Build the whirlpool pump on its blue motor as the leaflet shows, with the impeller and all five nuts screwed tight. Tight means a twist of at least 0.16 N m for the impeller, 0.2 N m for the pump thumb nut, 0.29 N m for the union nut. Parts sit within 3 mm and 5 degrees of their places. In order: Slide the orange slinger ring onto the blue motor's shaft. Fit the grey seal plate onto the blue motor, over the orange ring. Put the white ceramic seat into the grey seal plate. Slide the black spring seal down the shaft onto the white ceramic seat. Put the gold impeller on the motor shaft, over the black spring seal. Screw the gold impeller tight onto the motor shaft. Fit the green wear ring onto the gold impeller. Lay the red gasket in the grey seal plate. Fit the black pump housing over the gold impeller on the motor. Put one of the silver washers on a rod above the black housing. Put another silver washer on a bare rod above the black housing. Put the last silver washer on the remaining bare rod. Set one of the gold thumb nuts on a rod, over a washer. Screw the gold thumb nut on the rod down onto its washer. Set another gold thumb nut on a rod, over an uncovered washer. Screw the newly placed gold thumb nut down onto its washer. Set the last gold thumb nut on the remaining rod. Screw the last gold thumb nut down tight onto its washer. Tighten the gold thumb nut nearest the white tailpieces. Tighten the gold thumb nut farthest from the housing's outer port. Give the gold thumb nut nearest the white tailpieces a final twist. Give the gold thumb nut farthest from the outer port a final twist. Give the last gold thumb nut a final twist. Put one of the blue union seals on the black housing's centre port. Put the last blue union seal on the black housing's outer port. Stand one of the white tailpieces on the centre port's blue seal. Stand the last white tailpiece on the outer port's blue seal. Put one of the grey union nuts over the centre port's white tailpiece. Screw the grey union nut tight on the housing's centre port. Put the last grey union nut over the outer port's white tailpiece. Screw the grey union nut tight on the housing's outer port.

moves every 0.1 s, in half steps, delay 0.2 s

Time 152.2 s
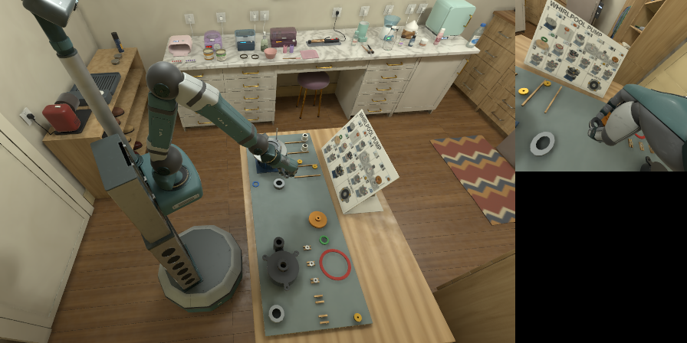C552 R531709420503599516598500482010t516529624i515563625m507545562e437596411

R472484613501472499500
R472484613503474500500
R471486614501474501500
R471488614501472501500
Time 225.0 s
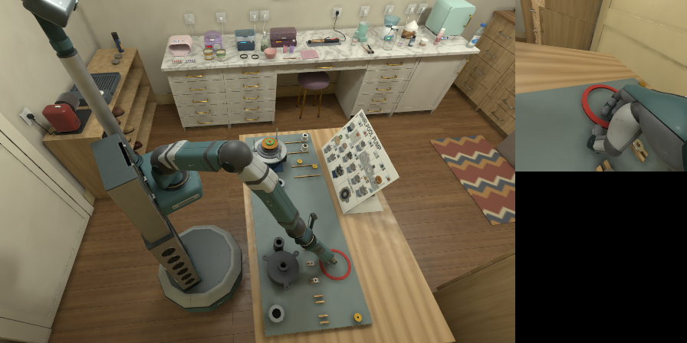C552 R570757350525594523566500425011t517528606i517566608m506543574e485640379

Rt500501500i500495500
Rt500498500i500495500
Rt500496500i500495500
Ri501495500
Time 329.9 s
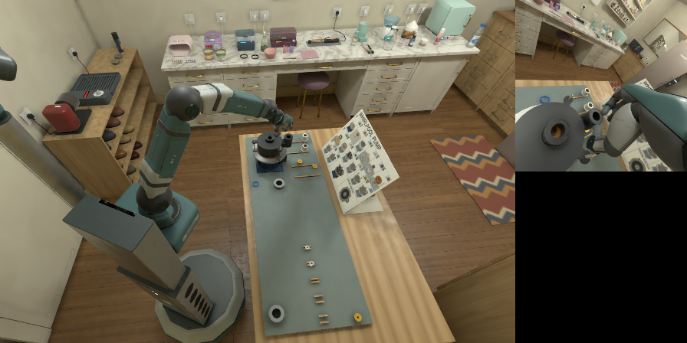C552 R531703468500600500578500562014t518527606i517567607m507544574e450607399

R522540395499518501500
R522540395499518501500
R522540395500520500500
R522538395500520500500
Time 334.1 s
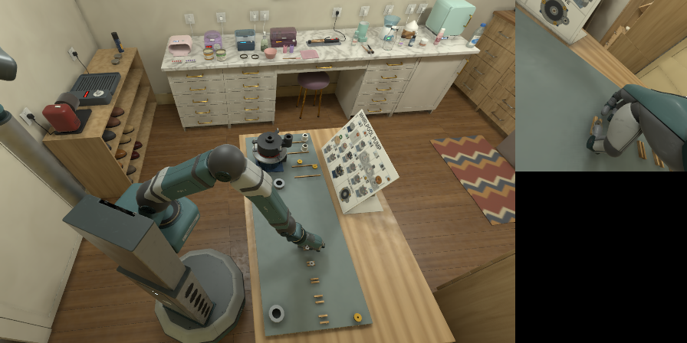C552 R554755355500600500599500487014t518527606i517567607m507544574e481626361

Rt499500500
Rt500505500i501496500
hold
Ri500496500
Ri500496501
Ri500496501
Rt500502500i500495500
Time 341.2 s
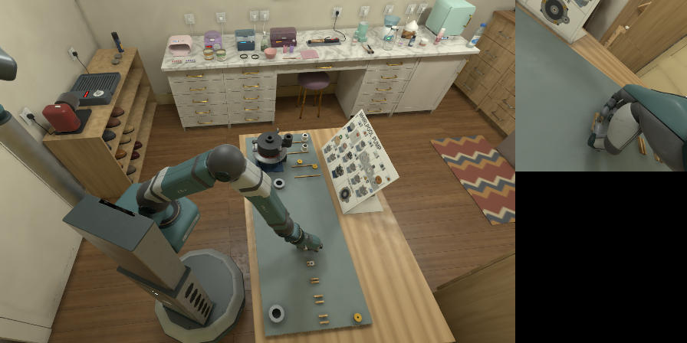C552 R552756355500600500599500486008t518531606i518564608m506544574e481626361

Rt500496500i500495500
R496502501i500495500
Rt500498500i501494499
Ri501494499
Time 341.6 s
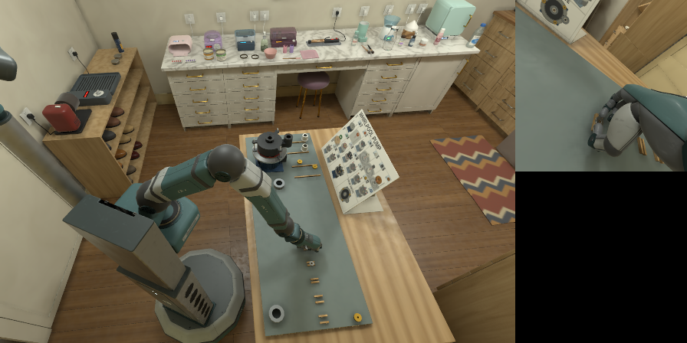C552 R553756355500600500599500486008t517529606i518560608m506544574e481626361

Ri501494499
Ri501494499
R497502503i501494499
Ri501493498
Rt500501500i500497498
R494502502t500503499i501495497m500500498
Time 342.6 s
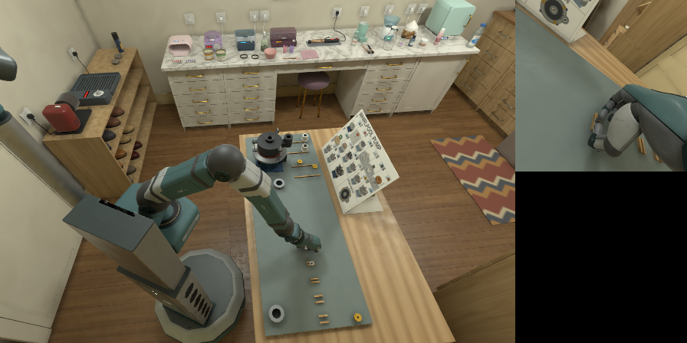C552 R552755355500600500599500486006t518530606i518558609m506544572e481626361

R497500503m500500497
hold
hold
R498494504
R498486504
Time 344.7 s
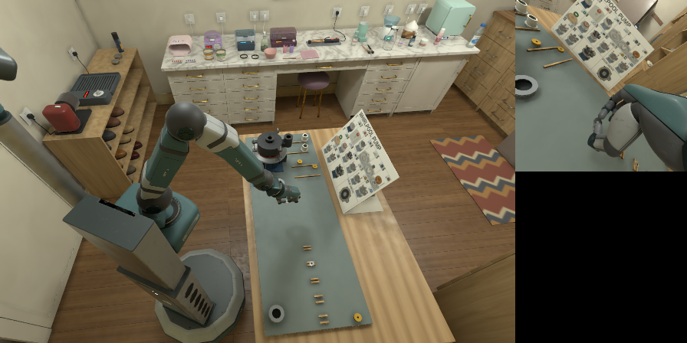C552 R532729397500600500598500520006t518530607i519557609m507544568e455604378

R456468598501476501500
R455468599501476501500
R455466599501476501500
R456466598503476500500
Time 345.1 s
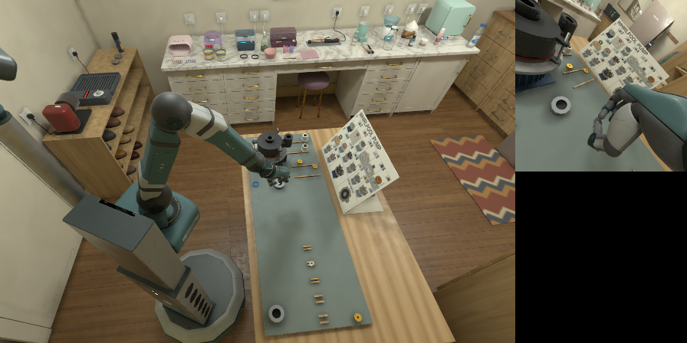C552 R523722417500600499593500537006t518530607i519557609m507544567e446601383

R455468597503476500500
R455468599501476501500
R455468599501476501500
R453468598501476501500
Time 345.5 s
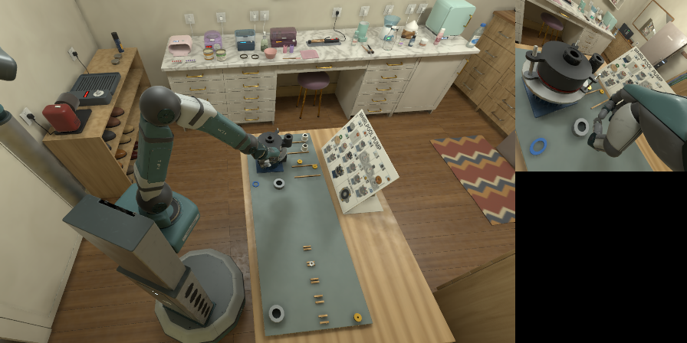C552 R515716434500600500586500551006t518530607i519557609m507544567e439599386

R453468598501476501500
R453470598501478501500
R456480592501480501500
R461492580503482500500
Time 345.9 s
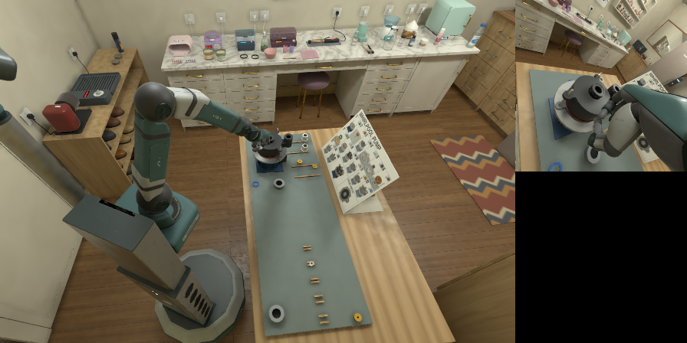C552 R504708457500600499574501567006t518530607i519557609m507544567e436599389

R476510551
R489524521
R497520505
hold
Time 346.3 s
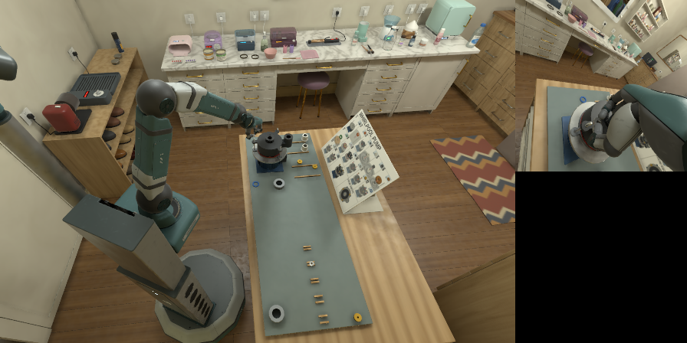C552 R497706472500600500565500576006t518530607i519557609m507544567e436600395

hold
hold
hold
hold
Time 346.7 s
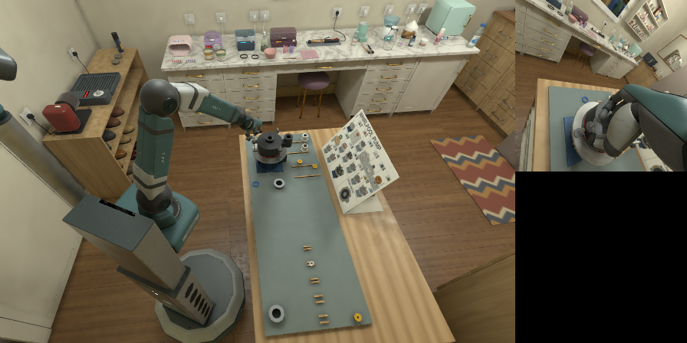C552 R497709472500600500565500576006t518530607i519557609m507544567e437601396

hold
R503504500
R507508502
R506506500
R503502500
R501500499500500500500
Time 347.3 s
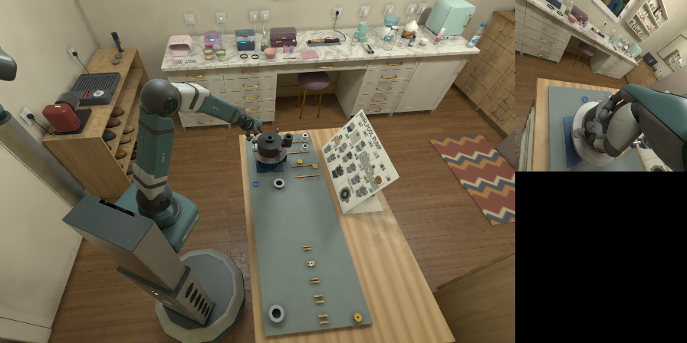C552 R497710473500600500566500576006t518530607i519557609m507544567e437601397

hold
hold
hold
R500502500
R500506500
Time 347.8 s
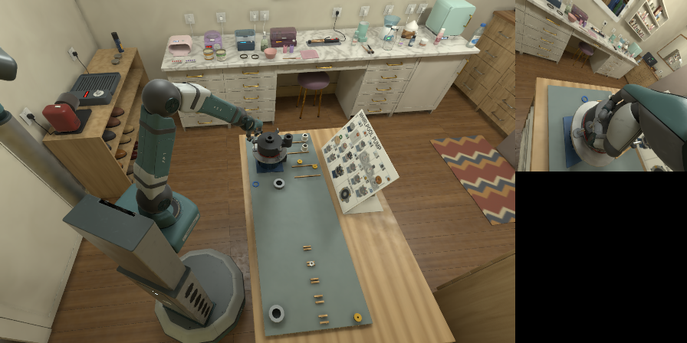C552 R498710473500600500566500575006t518530607i519557609m507544567e438601397

R500508500
R500508500
R500510500
R499510499
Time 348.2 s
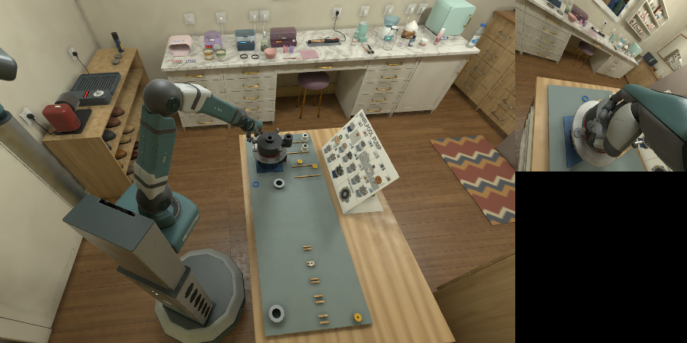C552 R498711473500600500566500575006t518530607i519557609m507544567e438602397

R499512499
R499510499
R500510500
R500510500
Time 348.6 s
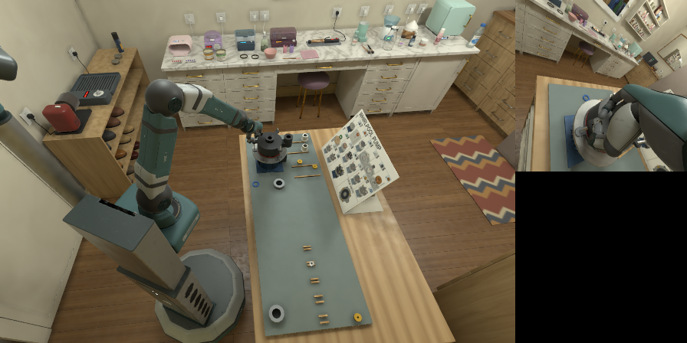C552 R498713473500600500566500575006t518530607i518557609m507544567e439602398

hold
R500502500
hold
hold
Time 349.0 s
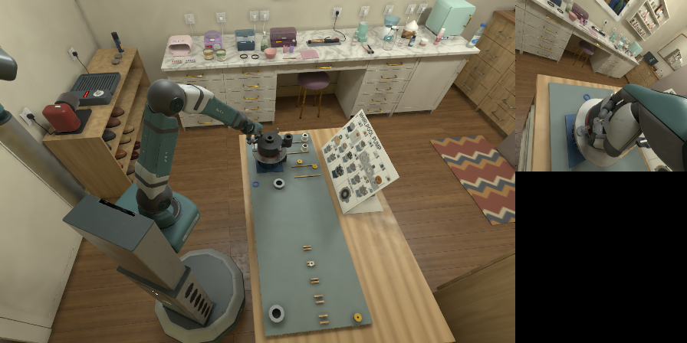C552 R498715473500600500566500575006t518530607i518557609m507544567e440603399

Ri500496498m500500501
Rt499501499i500498499
Rt500499500i500501500m500500499
Rt500497501i500503500m500500499
Rt500495501i500505500
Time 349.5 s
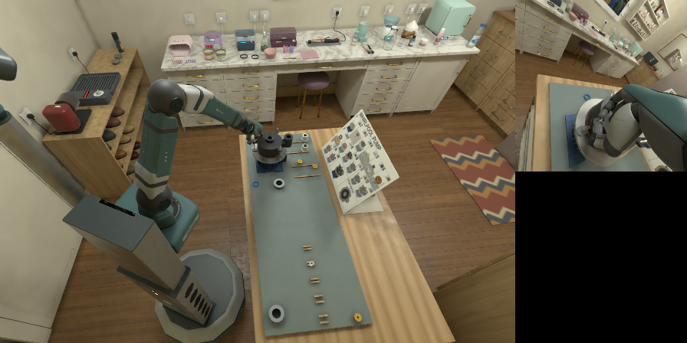C552 R498715473500600500566500575006t518530607i518558609m507544568e440603399

Rt500495500i499510499m500500503
Rt500499499i499508499m500500505
Ri499505499m500500505
Ri500501499m500500504
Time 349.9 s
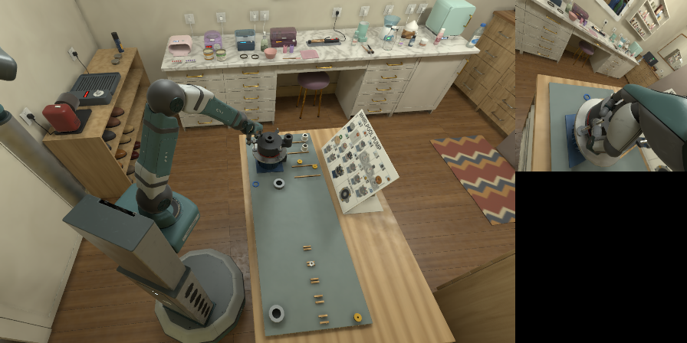C552 R498715473500600500566500575014t518525607i518565609m507544569e440603399

hold
hold
R502480493m500500501
R505464482500504500500
R518476451500510500500
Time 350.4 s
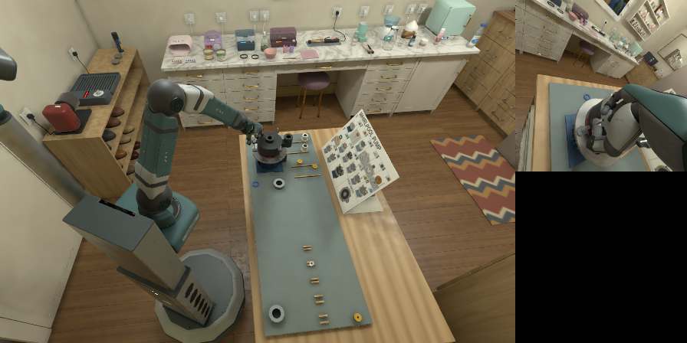C552 R498715473500600500566500575014t518526606i518567608m507544573e440603399

R533500423500516500500
R541516407500520500500
R542522403499522501500
R541524402499524501500
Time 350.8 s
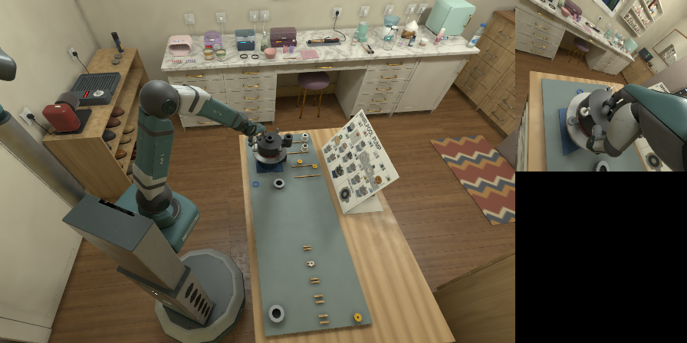C552 R502711463500600500571500571014t518526606i518567608m507544574e437600393

R543524400500524500500
R544526399499524499500
R544526399499524499500
R543524398499524499500
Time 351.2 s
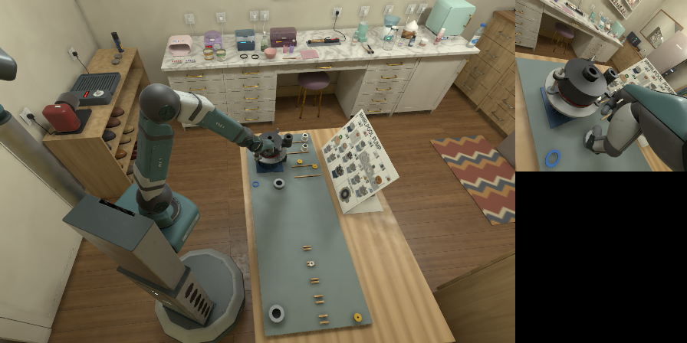C552 R509715445499600500581500559014t518526606i518567608m507544574e439599388

R543524398497524500500
R543526398499526501500
R543526398500526500500
R543524398499526499500
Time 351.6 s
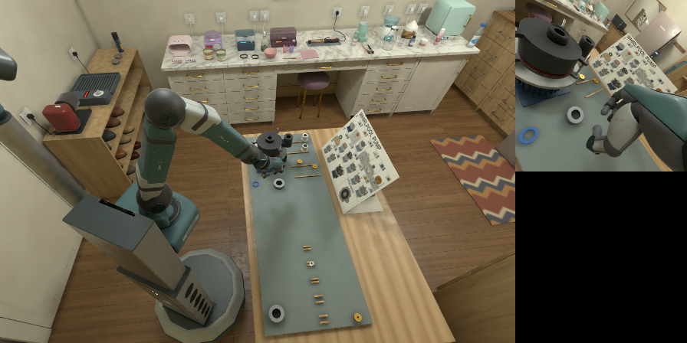C552 R519721422500600500591500541014t518526606i518567608m507544574e444600384

R541526396499524499500
R541526396499524499500
R541524396499524501500
R541524396500524500500
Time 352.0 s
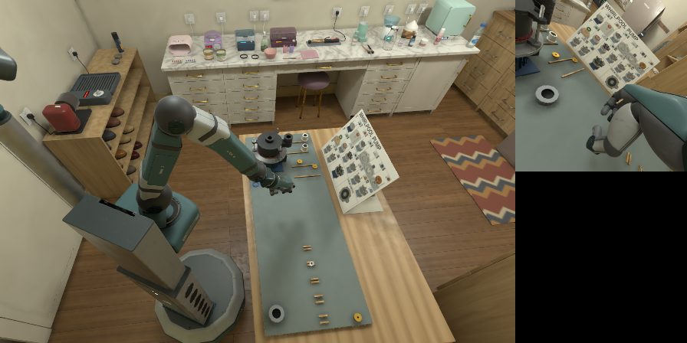C552 R526726404500600500597500525014t518526606i518567608m507544574e451602379

R541524396499524499500
R540524398499522499500
R540526398499522499500
R540526398499522499500
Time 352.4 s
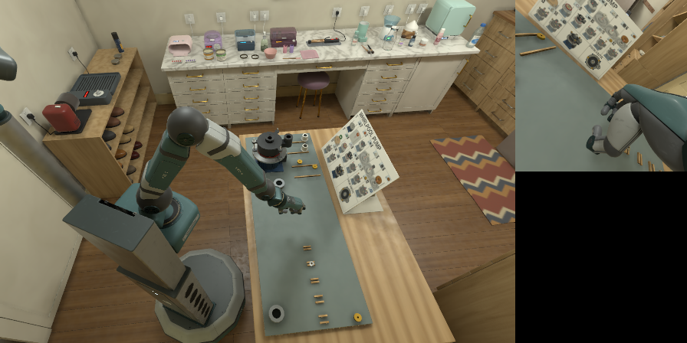C552 R536732381499600500600501505014t518526606i518567608m507544574e459606373

R540526398500520500500
R540526398499520501500
R538526399499518499500
R537530406499516499500
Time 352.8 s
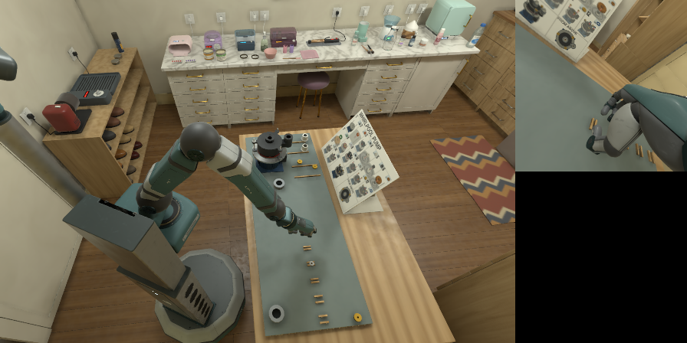C552 R545738360499600500599501489014t518526606i518567608m507544574e467612365

R530534417499514499500
R519534443499508499500
R509530471499504499500
R502518487
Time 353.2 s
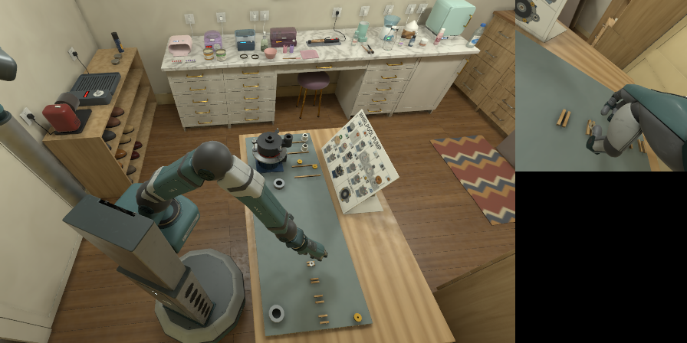C552 R553744341499600500597501476014t518526606i518567608m507544574e474620356

hold
R499500499500500500500
R500500500
hold
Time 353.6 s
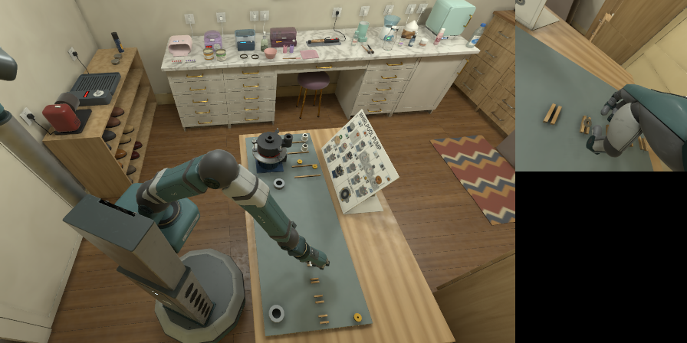C552 R554748337500600500597500474014t518526606i518567608m507544574e477623354

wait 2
R502516509500498500500
R505530514
R505532512500498500500
R501524507
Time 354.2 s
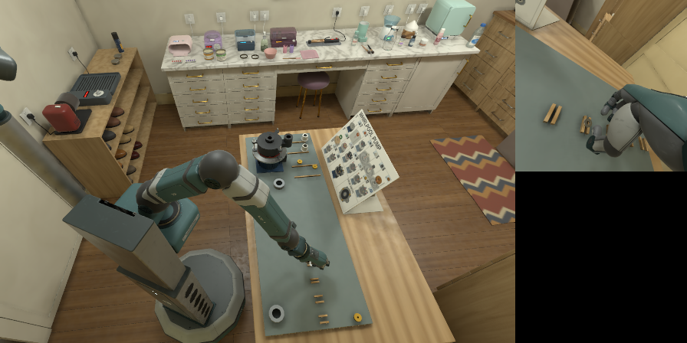C552 R554749337500600500597500475014t518526606i518567608m507544574e478624354

R500512503
hold
hold
hold
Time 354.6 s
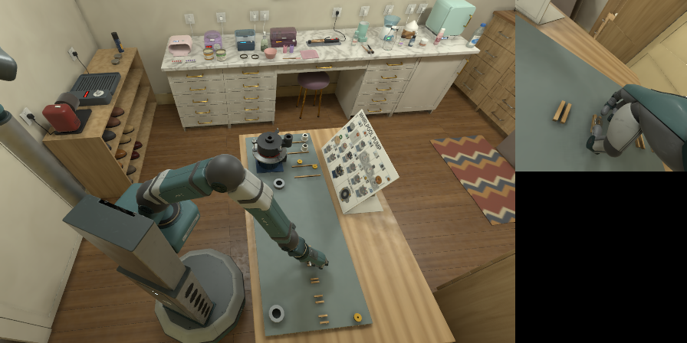C552 R555755339499600500597501476014t518526606i518567608m507544574e481627354

R500500500
R500502500
hold
R500502500
R500502500
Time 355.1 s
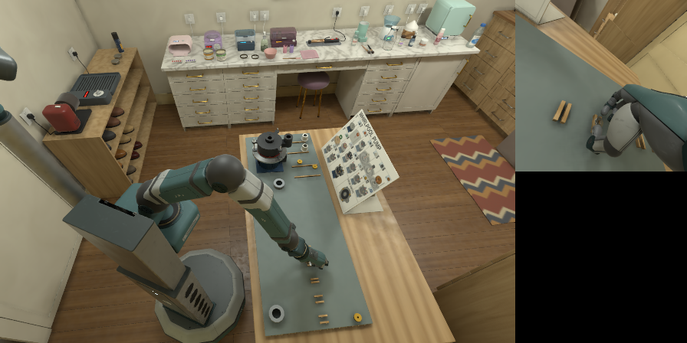C552 R555755339500600500597500476014t518526606i518567608m507544574e481628354

R500504500
hold
hold
hold
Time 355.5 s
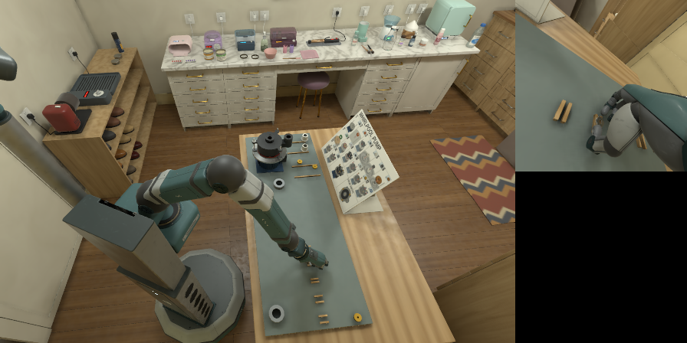C552 R555756339500600500597500476014t518527606i518567608m507544574e481628354

hold
R500502500
R500504500t499500500
hold
R500504500
hold
Rt499500501
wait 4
Rt500505500i500495500
R500502500
Ri500498500
Ri500501499
Ri500501500
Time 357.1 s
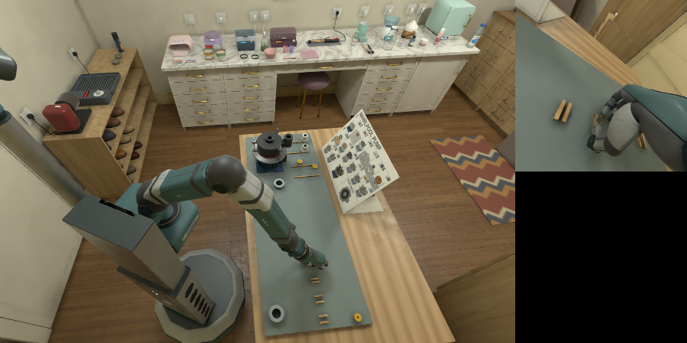C552 R555756339500600500597500476010t517529606i517565608m507544574e481628354

Rt500498501i500499500
R500504500t500498500i501496499m500500499
Rm500500497
Rt500501500i501496499
Rt500501500m500500497
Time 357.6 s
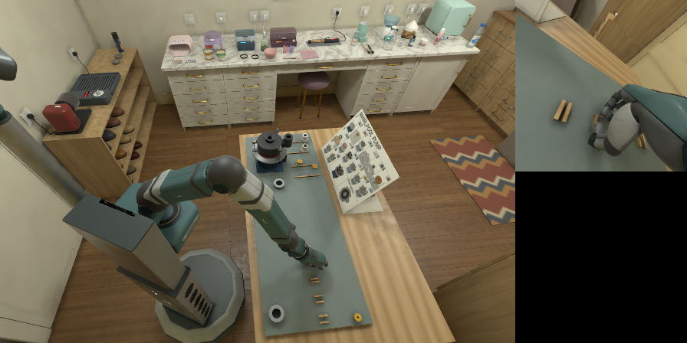C552 R555756339500600500597500476009t518531606i517566608m507544574e481628354

Rm500500497
Rm500500497
hold
Ri500497499m500500498
hold
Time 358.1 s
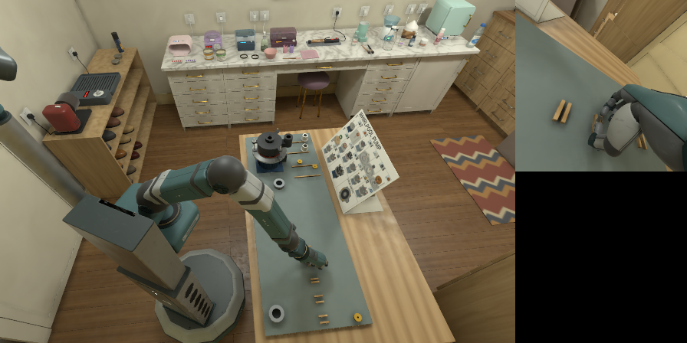C552 R555756339500600500597500476008t518531605i518565608m507544569e481628354

Rt500501500i500496499
R497502503m500500498
hold
Ri501496498
Rm500501499
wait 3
Rt500501499i501495498m500500499
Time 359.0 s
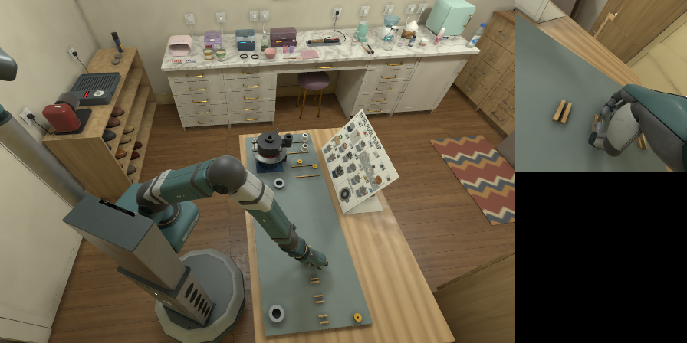C552 R555756339500600500597500476008t518532605i518565608m507545565e481628354

Rt500502499
R496500501m500500498
Rt500501500i501495498
hold
hold
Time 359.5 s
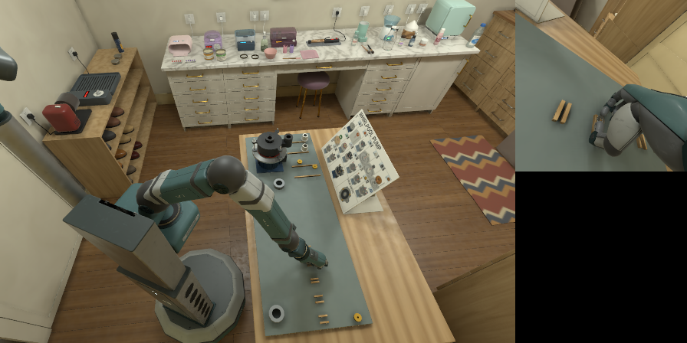C552 R555756339500600500597500476006t518534604i518564608m507545563e481628354

hold
R499500501
hold
Rt500502500i501494498
Ri501494498
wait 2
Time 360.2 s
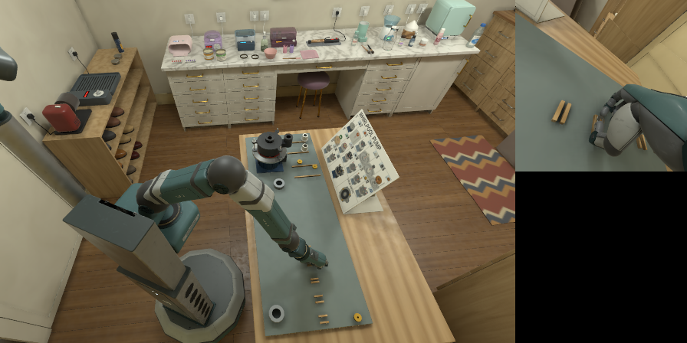C552 R555756339500600500597500476006t518534605i518564608m507545563e481629354

R496498501t500500499
Ri500495498
Rt500499500
R497496500m500500501
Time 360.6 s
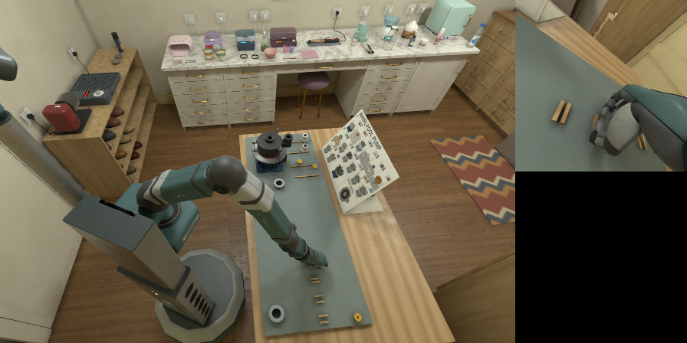C552 R555756339500600500597500476005t518535605i518563608m507545563e481628354

R497496500i501496498
R497494500m500500502
R499494501t500501500i500497499
R501494501t500502500
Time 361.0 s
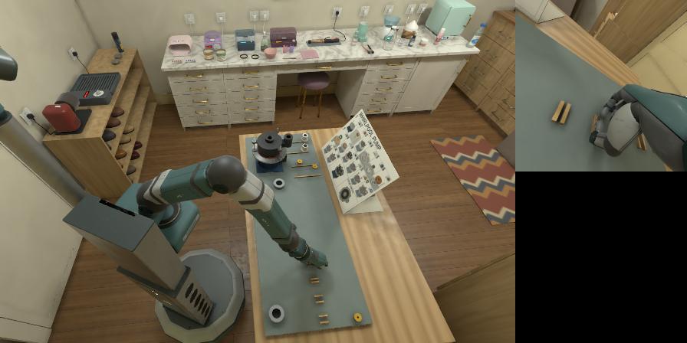C552 R555756339499600500597501476005t518533605i518561607m507545563e481628354

R501494501t500501500i500498500m500499501
R500492500m500499502
R500492500t500502499m500499502
R500494500m500500502
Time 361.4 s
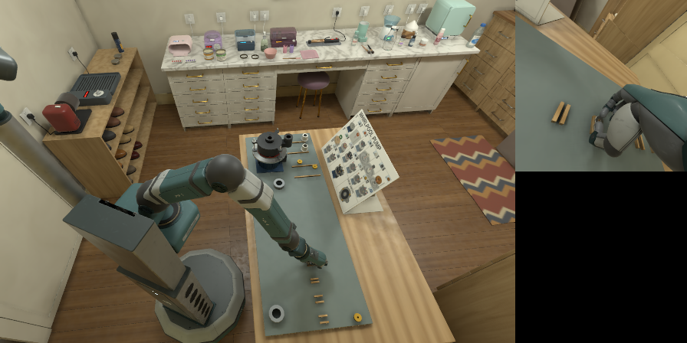C552 R555754339500600500597500476005t518533606i518560607m507545565e480627354

R500494500
R500494500
hold
hold
